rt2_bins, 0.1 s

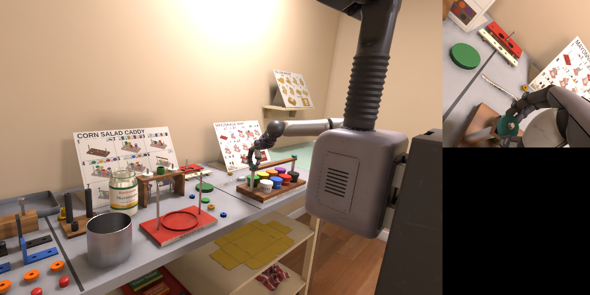R 510 -251 1001, 0 1 -100, 97 -26 0, 20, tips 7 23 103, 20 55 104, 5 56 104, -9 36 47. Base. Camera -129 590 1317, 69 -69 -23, -69 -72 6

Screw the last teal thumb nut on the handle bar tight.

0 128 128 128 128 128 128 233 124 121 130 129 131 129 128 132 130 128 128 128 128 128 128
